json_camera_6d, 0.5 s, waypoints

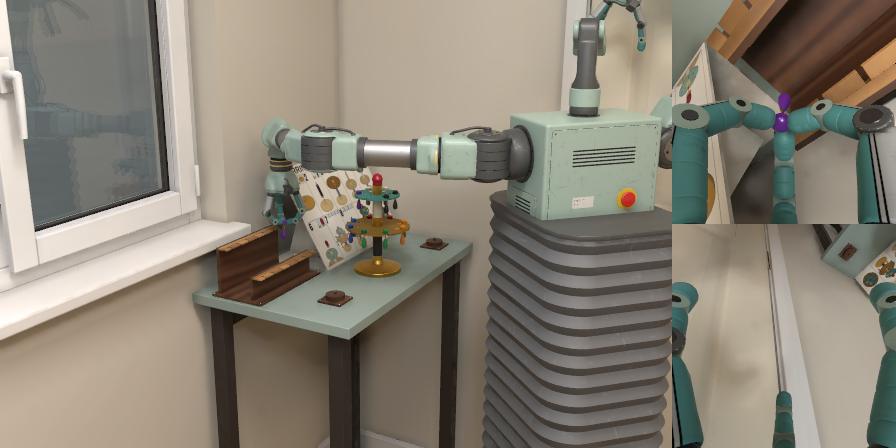R 648 -452 1926, -9 76 64, -84 -40 36, 142, tips 0 -82 147, 71 41 147, -71 41 147. L -140 1 2143, 2 96 28, -71 21 -67, 10, tips 0 12 131, 15 -8 132, -9 -5 131. Base. Camera 729, -2 -96 -28
{"right": {"position": [0.648, -0.452, 1.926], "rotation": [-0.532, 0.511, -0.675, -0.842, -0.402, 0.359], "gripper": 0.142, "thumb": [0.000, -0.082, 0.147], "index": [0.071, 0.041, 0.147], "middle": [-0.071, 0.041, 0.147]}, "left": {"position": [-0.140, 0.001, 2.143], "rotation": [0.701, 0.192, -0.687, -0.713, 0.209, -0.669], "gripper": 0.010, "thumb": [0.000, 0.012, 0.131], "index": [0.015, -0.008, 0.132], "middle": [-0.009, -0.005, 0.131]}, "base": [0.000, 0.000, 0.000]}

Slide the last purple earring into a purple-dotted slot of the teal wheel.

{"right": {"position": [0.649, -0.452, 1.925], "rotation": [-0.533, 0.510, -0.675, -0.842, -0.403, 0.359], "gripper": 0.142, "thumb": [0.000, -0.082, 0.147], "index": [0.071, 0.041, 0.147], "middle": [-0.071, 0.041, 0.147]}, "left": {"position": [-0.047, -0.028, 2.075], "rotation": [0.755, 0.181, -0.631, -0.652, 0.318, -0.689], "gripper": 0.000, "thumb": [0.000, 0.008, 0.129], "index": [0.006, -0.003, 0.127], "middle": [-0.003, -0.002, 0.127]}, "base": [0.000, 0.000, 0.000]}
